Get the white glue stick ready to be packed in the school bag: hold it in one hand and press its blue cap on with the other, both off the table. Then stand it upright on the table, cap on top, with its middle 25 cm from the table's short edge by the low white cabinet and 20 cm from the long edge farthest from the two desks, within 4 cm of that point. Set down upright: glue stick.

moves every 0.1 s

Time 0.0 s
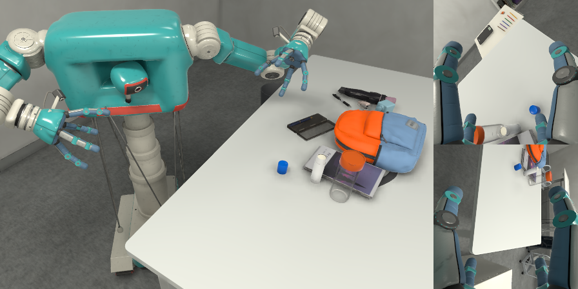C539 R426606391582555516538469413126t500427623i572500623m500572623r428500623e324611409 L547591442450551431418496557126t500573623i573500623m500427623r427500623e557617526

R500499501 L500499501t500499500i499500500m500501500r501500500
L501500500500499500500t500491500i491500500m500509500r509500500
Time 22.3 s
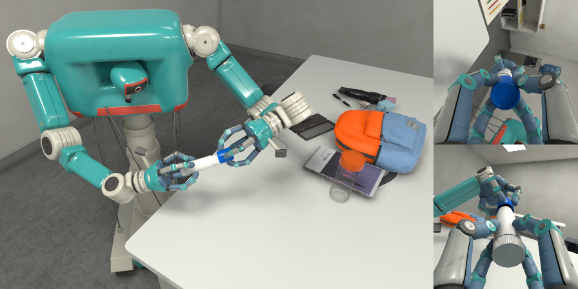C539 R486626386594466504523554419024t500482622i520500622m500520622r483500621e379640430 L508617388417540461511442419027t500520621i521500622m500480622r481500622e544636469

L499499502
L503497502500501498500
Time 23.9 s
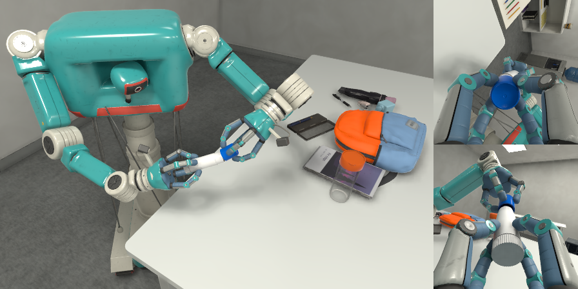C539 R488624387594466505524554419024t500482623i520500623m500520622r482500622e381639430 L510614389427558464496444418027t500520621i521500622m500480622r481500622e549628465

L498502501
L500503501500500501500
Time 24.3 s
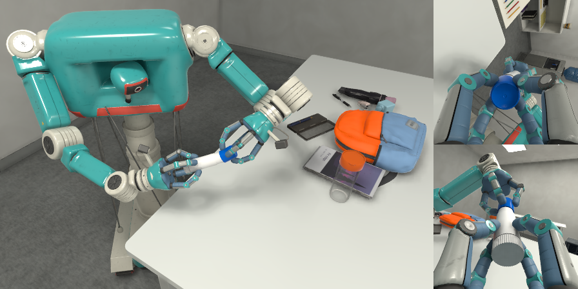C539 R488624387594466505524554419024t500482623i520500623m500520622r482500622e381639430 L510616389426557464497444417027t500520621i521500622m500480622r481500622e548629466

L500503501499500508500
L499504501499500512500
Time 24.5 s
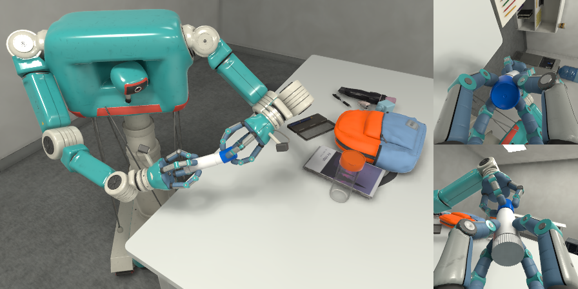C539 R488625387594466505523554419025t500482623i520500623m500520622r482500622e381639430 L510616389423552463501443418027t500520621i521500622m500480622r481500622e547631467

L498503501499500514500
L496502501499500511500
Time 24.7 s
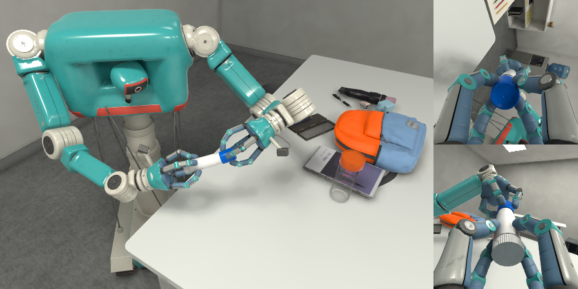C539 R488625387594466505523554419024t500482623i520500623m500520622r482500622e381639430 L510617389419545463505443418027t500520621i521500622m500480622r481500622e545635468

L494500500499500507500e490510500
L494499500
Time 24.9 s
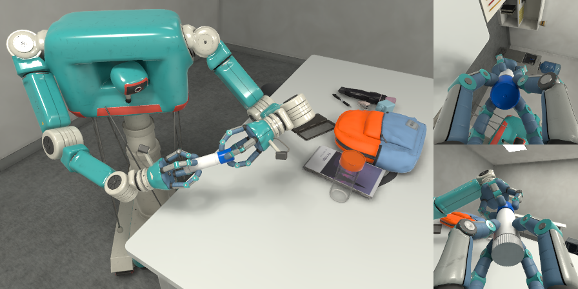C539 R488624387594466505524554419025t500482623i520500623m500520622r482500622e381639430 L508617389415538463510443419027t500520621i521500622m500480622r481500622e543637469

L495499500500500502500
L497498501
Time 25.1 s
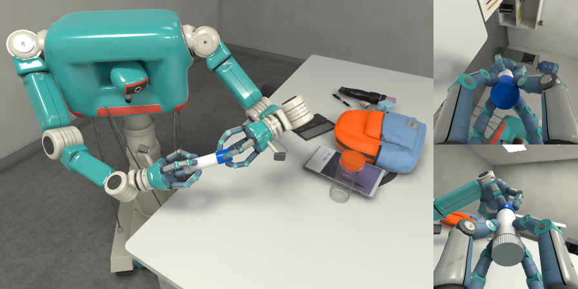C539 R488624387594466505524554419025t500482623i520500623m500520622r482500622e381639430 L507618389415537463511443419027t500520621i521500622m500480622r481500622e542638468

hold
hold
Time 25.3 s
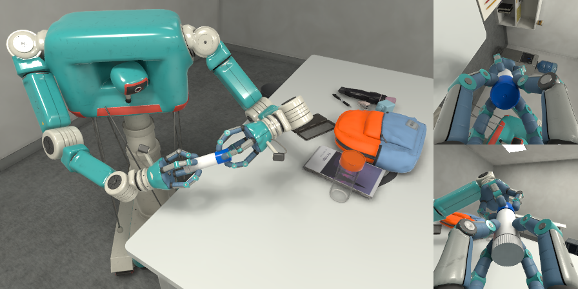C539 R488624387594466505524553419025t500482623i520500623m500520622r482500622e381639430 L507617389414536463511443419027t500520621i521500622m500480622r481500622e542638468

hold
L497499501
L495500500
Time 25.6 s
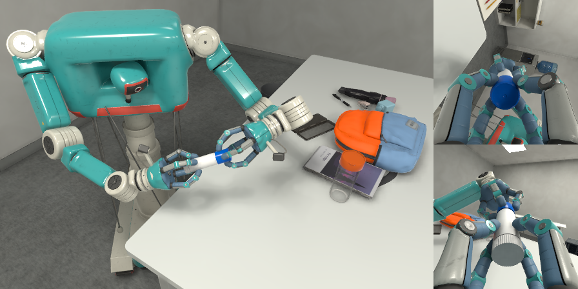C539 R488624387594466505524553419024t500482623i520500623m500520622r482500622e381639430 L507618389415536463511443419027t500520621i521500622m500480622r481500622e542638469

L492501500
Rt500526483i464500474m500465475r534500474 L488502500
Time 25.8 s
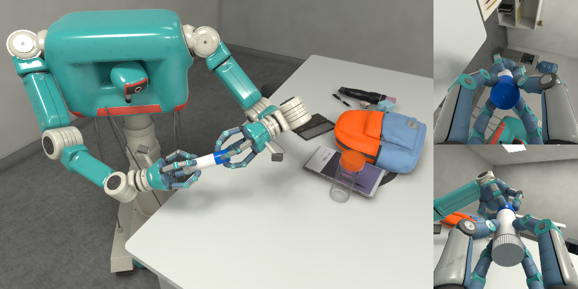C539 R487625387594466505524554419024t500482623i520500623m500520622r482500622e380640430 L506618388415537463511443419027t500520621i521500622m500480622r481500622e542638469

Rt500529480i461500470m500462471r537500470 L486503501
Rt500531477i459500465m500459466r539500465 L484503501
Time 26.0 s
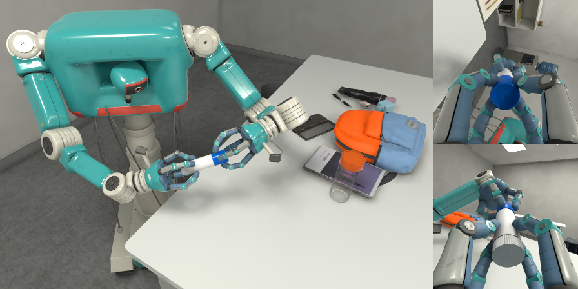C539 R486625386594466504523554419024t500482622i520500622m500520622r482500622e380640430 L504619388415537462512443419027t500520621i521500622m500480622r481500622e541639469

Rr539500467 L481504500
L479504500
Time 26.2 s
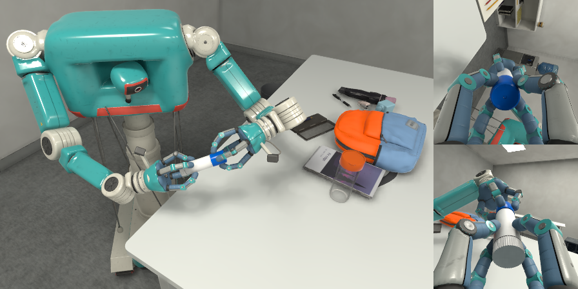C539 R485626386594466504523554419024t500482622i520500622m500520622r483500621e379640430 L503619388415537462512443419027t500520621i521500622m500480622r481500621e541639469

Ri459500466 L480504501
L481504501
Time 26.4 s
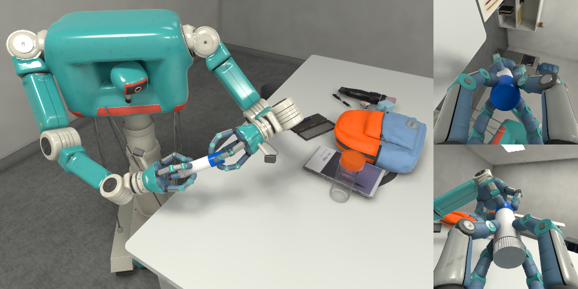C539 R484626386594466504523554419024t500482622i520500622m500520622r483500621e378641430 L502619388416537461512443419027t500520621i521500621m500480621r482500621e540640469

L482503501m500539469
hold
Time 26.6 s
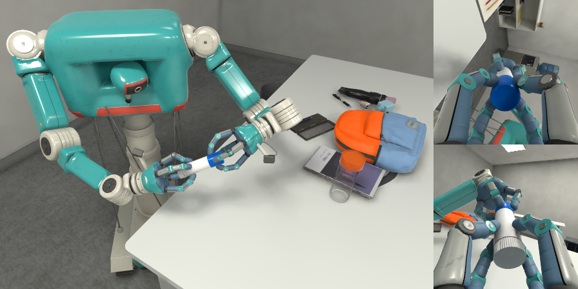C539 R484626386594466504523554419024t500482621i520500622m500520622r483500621e378641430 L501620388416537461512443419027t500520621i521500621m500480621r482500621e540640469

hold
hold
L488502501
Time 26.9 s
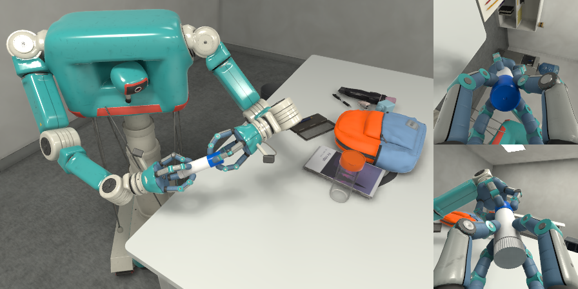C539 R484626386594466504523554419024t500482621i520500622m500520622r483500621e378641430 L501620388416537461512443419027t500520621i521500621m500480621r482500621e540640469

L491500501
L496499501
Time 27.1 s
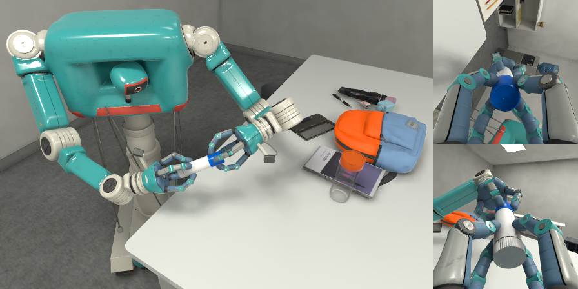C539 R484626386594466504523554419024t500482621i520500622m500520622r483500621e378641430 L502620388415537462512443419027t500520621i521500621m500480621r482500621e540639469

L500498501
L503497501
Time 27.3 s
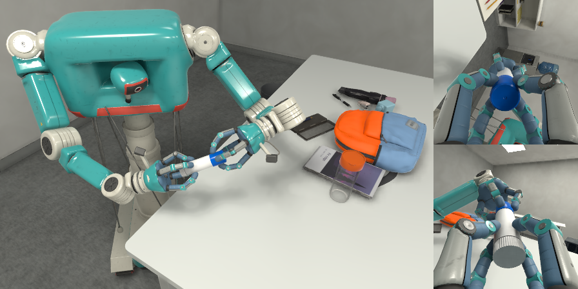C539 R486626386594466505523554419024t500482621i520500622m500520622r483500621e379640430 L503619388415537462511443419027t500520621i521500621m500480621r482500621e541639469

L506496501e500499498
L506496501e500499498
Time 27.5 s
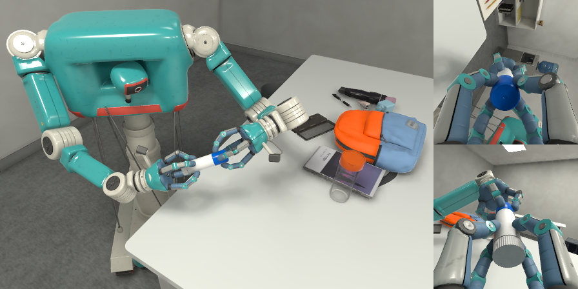C539 R487625387594466505524554419024t500482622i520500622m500520622r482500621e380640430 L505618389415537463511443418027t500520621i521500621m500480621r481500621e541638469

L506496501e501499499
Rt500528481i462500470m500462470r536500471
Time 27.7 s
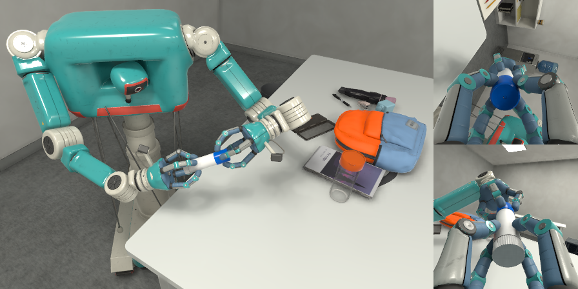C539 R488624387594466505524554419024t500482622i520500622m500520622r482500622e381639430 L506618389414537463511443418027t500520621i521500621m500480622r481500621e542638468

Rt500526484i464500475m500465475r533500476
Rt500528481i461500470m500462470r536500471
Rt500531478i459500466m500459466r539500467
Rt500525485i466500476m500466477r532500477
R498499501t500509496i487500494m500487494r513500494
Rt500499500i501500500m500501500r499500500 L500499500
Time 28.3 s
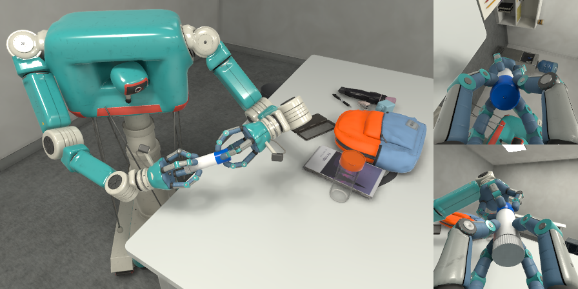C539 R488624387594466505524554419025t500481622i521500623m500520622r482500622e381639430 L506618389414536463511443418027t500520621i521500622m500480622r481500621e542638468

R497500500t500498500i502500500m500502500r498500500 L499499500
R497500500t500497500i502500500m500502500r497500500
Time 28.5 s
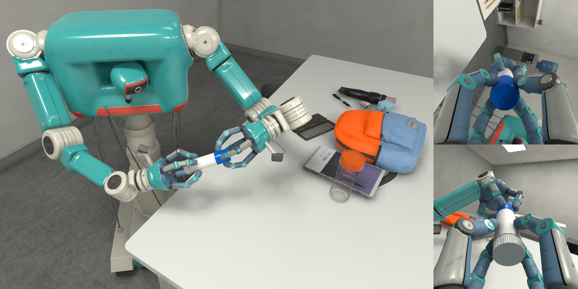C539 R487624387594466505524554419029t500480623i523500623m500522623r480500622e380640430 L506618389414536463511443418027t500520621i521500622m500480622r481500621e542638468

R494501500t500496500i503500500m500503500r497500500
R490502500t500488501i512500500m500512500r487500501 L503497501
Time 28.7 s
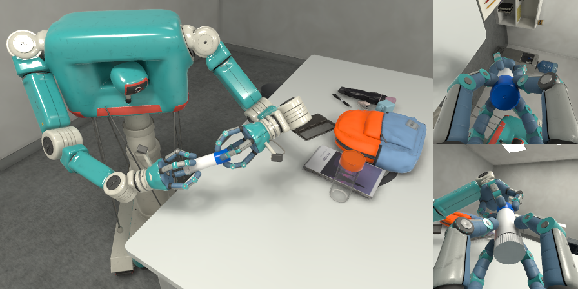C539 R486625387594466505524554419033t500478623i524500623m500524623r479500622e380640430 L506618388414536463511443418027t500520621i521500622m500480622r481500621e542638468

R484504500t500484501i515500500m500517500r483500501 L506496502
R478505499t500487500m500513500 L508496502500500499500
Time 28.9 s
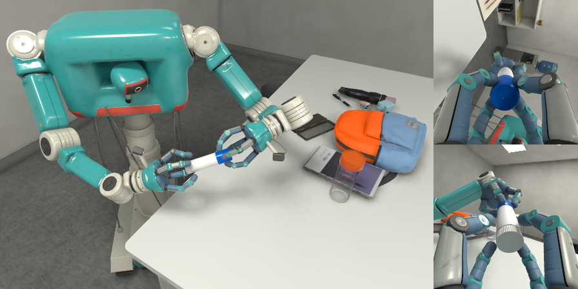C539 R483626387594466505524554419050t500469623i532500623m500532623r470500623e377642430 L507617389414536463511443419027t500520621i521500621m500480622r481500621e542638468

R471505498r491500500 L509498501500500497500
R468504498t500497500 L507500500500500494500
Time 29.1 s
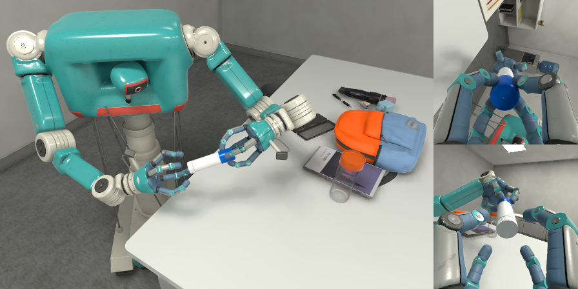C539 R477627386594466505523554419063t500462623i538500623m500538623r463500623e372644431 L509617389415538463510443418027t500520621i521500621m500480622r481500621e543636468

R469502498 L503505500501500489500
R473500498 L500508500501501486500
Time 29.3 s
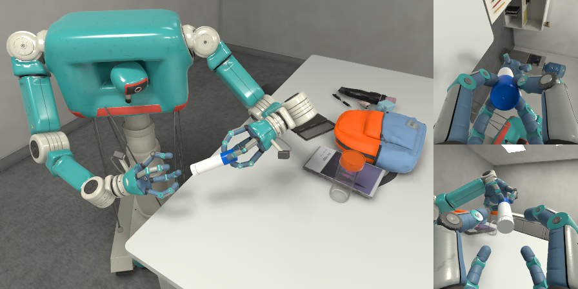C539 R470628385594466505523554419064t500461623i539500623m500539623r461500623e366646432 L510619389418545463505443418027t500520621i521500622m500480622r481500621e545635468

R480499499 L498511499501501484500
R488499500e488501499 L497512499501501482500
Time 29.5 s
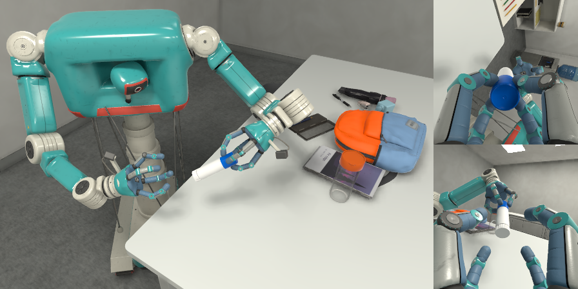C539 R465629385594466505523554419065t500461623i539500623m500539623r461500623e362647432 L510621388424555464498443418027t500520621i521500622m500480622r481500621e547633468

R495498500 L498511499501501481500
L498510499501501482500
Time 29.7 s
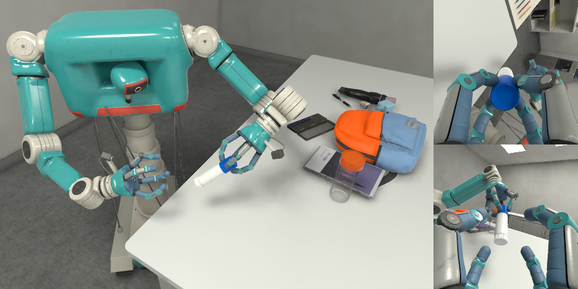C539 R464628385594466505524553419065t500461623i539500623m500539623r461500623e360647432 L510625388433565466489445417027t500520621i521500622m500480622r481500621e548630467

L499510499501501482500e503491493
R500499501 L500509499501501482500
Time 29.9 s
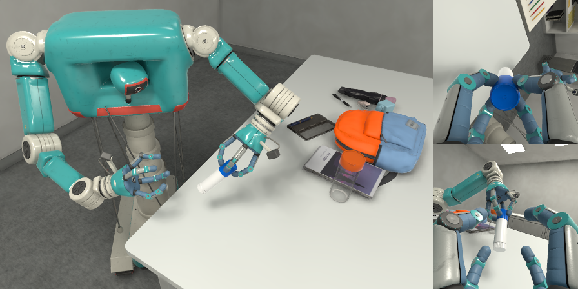C539 R464628385594466505524553419065t500461623i539500623m500539623r461500623e361647432 L510628387442574467481448417027t500520621i521500622m500480622r481500621e549628465

L501508498501501482500
L501507499501501482500
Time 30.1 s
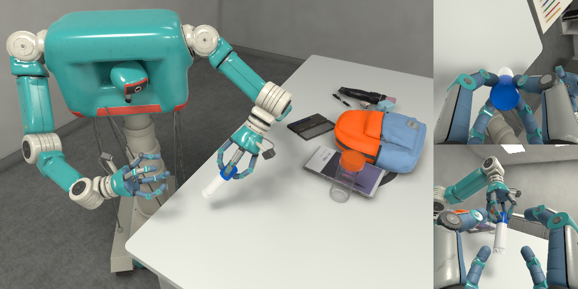C539 R464629385594466505524553419065t500461623i539500623m500539623r461500623e361647432 L510629387450580467476451416027t500520621i521500622m500480622r481500621e550625463

L501506499501501482500
L502505499501501482500e506483490
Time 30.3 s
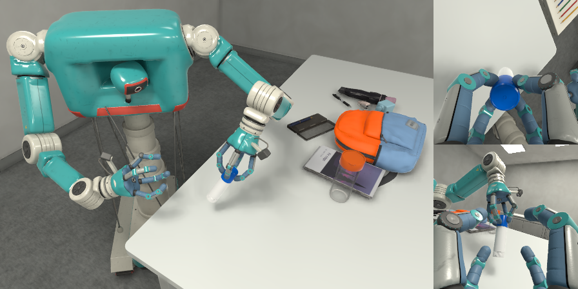C539 R464629385594466505524553419065t500461623i539500623m500539623r461500623e361647432 L511632387465588469467457416027t500520621i521500622m500480622r481500621e551623461

L503504498501501482500e508479490
L503502498501501482500e505480489
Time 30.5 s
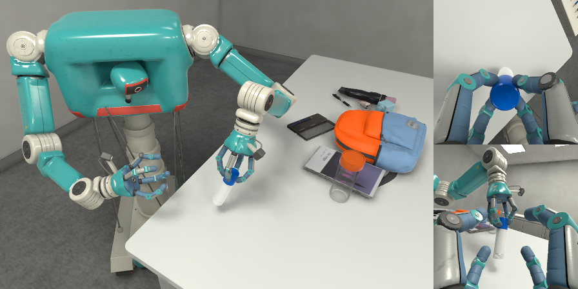C539 R464629385594466505524553419065t500461623i539500623m500539623r461500623e361647432 L512633386477593470461463416027t500520621i521500622m500480622r481500621e553618459

L503502499501502483500e503481488
L503503499501501483500e503481489
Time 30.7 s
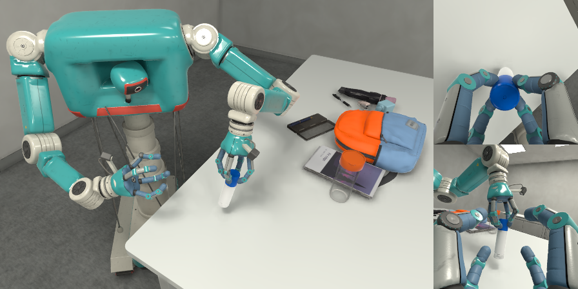C539 R464628385594466505524553419065t500461623i539500623m500539623r461500623e361647432 L512634386486595471456468416027t500520621i521500622m500480622r481500621e554614456

L503505499501501486500
L502508499500501489500
